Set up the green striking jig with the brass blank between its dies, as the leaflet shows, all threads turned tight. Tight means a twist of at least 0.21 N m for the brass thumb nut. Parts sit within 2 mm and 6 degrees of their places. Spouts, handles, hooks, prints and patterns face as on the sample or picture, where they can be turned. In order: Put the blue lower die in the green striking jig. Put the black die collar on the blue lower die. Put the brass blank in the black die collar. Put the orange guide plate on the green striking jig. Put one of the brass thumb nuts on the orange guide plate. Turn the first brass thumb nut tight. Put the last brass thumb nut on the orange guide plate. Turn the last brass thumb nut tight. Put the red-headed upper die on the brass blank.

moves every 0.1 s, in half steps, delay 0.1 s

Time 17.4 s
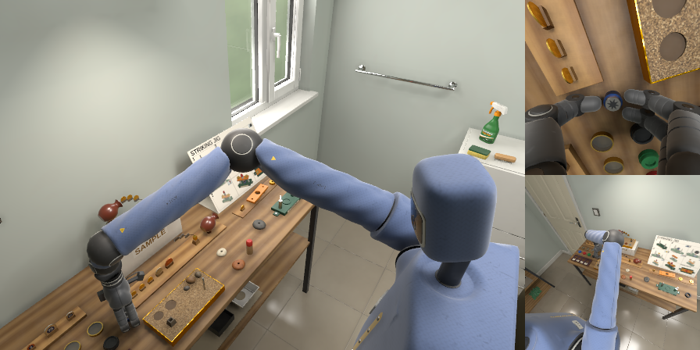C535 R392748408500600500555500417023t500477659i515522660m485522660e488619447

Rt500502497i500497497m500499498
Rt500509493i500492494m500494495
Rt500511493i500491495m500492495
Rt500513495i500488496m500489496
Rt500510497i500489496m500490497
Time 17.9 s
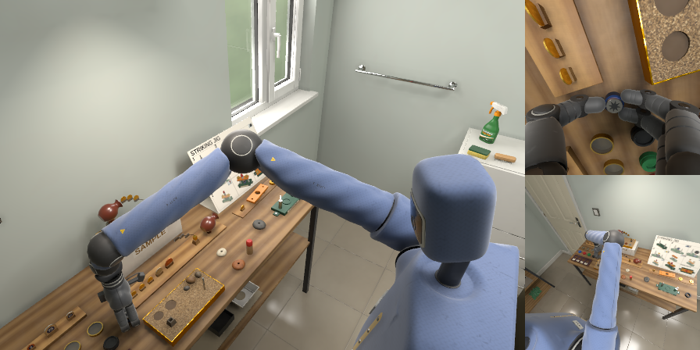C535 R392748408500600500555500417020t500478656i515521659m485520659e488619447

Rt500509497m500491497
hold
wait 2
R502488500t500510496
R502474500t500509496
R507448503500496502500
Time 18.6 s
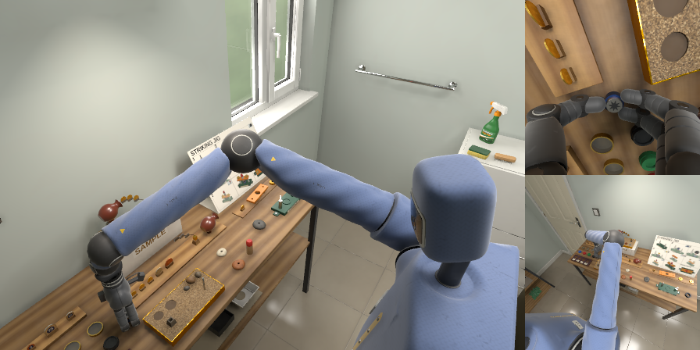C535 R393746409500600500555500417020t500479657i515521660m485520660e489617448

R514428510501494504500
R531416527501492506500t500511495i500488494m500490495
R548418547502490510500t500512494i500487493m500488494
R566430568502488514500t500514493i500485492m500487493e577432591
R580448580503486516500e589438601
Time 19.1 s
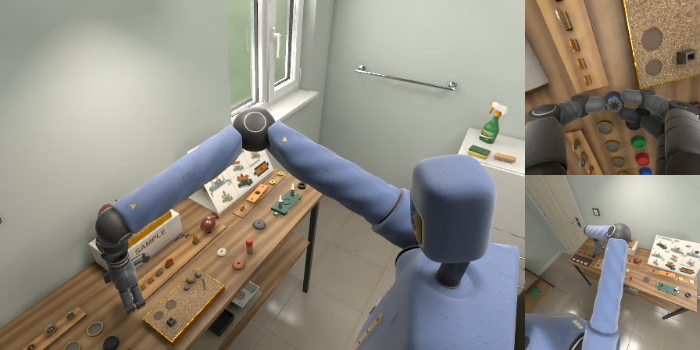C535 R400727416493600501561505421008t500484655i515515657m485515657e503600462

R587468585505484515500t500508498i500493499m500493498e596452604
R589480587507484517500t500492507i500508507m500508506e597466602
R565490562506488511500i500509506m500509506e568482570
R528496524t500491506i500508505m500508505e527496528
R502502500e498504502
